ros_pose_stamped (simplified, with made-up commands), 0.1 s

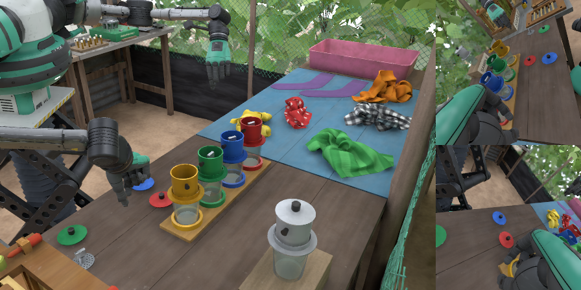R 360 -311 156, 1 0 -100, -5 100 0, 8, tips 15 30 124, 16 63 125, 6 44 74, -10 40 66, -22 39 59. L 507 196 221, 0 0 -100, 0 100 0, 5, tips 15 -32 124, 15 -61 125, 6 -44 74, -10 -40 66, -21 -39 60. Base. Camera 611 -924 649, -7 86 -51, 100 7 -1
right_pose: {position: {x: 0.3604, y: -0.3114, z: 0.1562}, orientation: {x: -0.026, y: 1.000, z: 0.001, w: 0.004}}
right_gripper: {position: 0.0082}
right_thumb: {thumb_x: 0.0149, thumb_y: 0.0304, thumb_z: 0.1243}
right_index: {index_x: 0.0156, index_y: 0.0631, index_z: 0.1250}
right_middle: {middle_x: 0.0062, middle_y: 0.0440, middle_z: 0.0740}
right_ring: {ring_x: -0.0096, ring_y: 0.0402, ring_z: 0.0656}
right_little: {little_x: -0.0216, little_y: 0.0386, little_z: 0.0591}
left_pose: {position: {x: 0.5071, y: 0.1960, z: 0.2208}, orientation: {x: 0.000, y: -1.000, z: 0.001, w: 0.000}}
left_gripper: {position: 0.0049}
left_thumb: {thumb_x: 0.0148, thumb_y: -0.0324, thumb_z: 0.1245}
left_index: {index_x: 0.0154, index_y: -0.0612, index_z: 0.1254}
left_middle: {middle_x: 0.0061, middle_y: -0.0435, middle_z: 0.0738}
left_ring: {ring_x: -0.0101, ring_y: -0.0398, ring_z: 0.0661}
left_little: {little_x: -0.0215, little_y: -0.0393, little_z: 0.0596}
base: {forward: 0.0000, left: 0.0000, turn_left: 0.000}

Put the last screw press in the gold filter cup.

right_pose: {position: {x: 0.3252, y: -0.3299, z: 0.1270}, orientation: {x: -0.156, y: 0.988, z: -0.003, w: 0.002}}
right_thumb: {thumb_x: 0.0151, thumb_y: 0.0303, thumb_z: 0.1242}
right_index: {index_x: 0.0154, index_y: 0.0635, index_z: 0.1251}
right_middle: {middle_x: 0.0065, middle_y: 0.0438, middle_z: 0.0738}
right_ring: {ring_x: -0.0096, ring_y: 0.0402, ring_z: 0.0657}
right_little: {little_x: -0.0214, little_y: 0.0386, little_z: 0.0592}
left_pose: {position: {x: 0.5073, y: 0.1962, z: 0.2207}, orientation: {x: 0.000, y: -1.000, z: 0.001, w: 0.000}}
left_gripper: {position: 0.0051}
left_thumb: {thumb_x: 0.0150, thumb_y: -0.0325, thumb_z: 0.1245}
left_index: {index_x: 0.0151, index_y: -0.0619, index_z: 0.1253}
left_middle: {middle_x: 0.0061, middle_y: -0.0435, middle_z: 0.0740}
left_ring: {ring_x: -0.0101, ring_y: -0.0397, ring_z: 0.0661}
left_little: {little_x: -0.0211, little_y: -0.0391, little_z: 0.0597}
base: {forward: 0.0001, left: 0.0002, turn_left: 0.000}
